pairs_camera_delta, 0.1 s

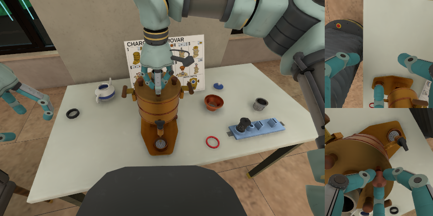R -14 -68 475, 0 67 74, -83 41 -37, 16, tips 0 -14 146, 14 8 146, -15 9 146. L -313 26 331, 0 67 74, -73 -51 46, 68, tips 0 42 146, 36 -21 146, -36 -21 147. Base. Camera 572, 0 -67 -74

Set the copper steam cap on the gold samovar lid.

R: position x=+0 y=+1 z=+2 grip=-15 thumb thumb_x=+0 thumb_y=+13 thumb_z=-6 index index_x=-16 index_y=-10 index_z=-9 middle middle_x=+15 middle_y=-9 middle_z=-9 | L: position x=+0 y=+0 z=+0 rotation rx=+0.0 ry=-0.1 rz=+0.0 grip=+1 thumb thumb_x=+0 thumb_y=+0 thumb_z=+0 index index_x=+0 index_y=+0 index_z=+0 middle middle_x=-1 middle_y=+0 middle_z=+0 | base forward=+0 left=+0 turn_left=+0.0
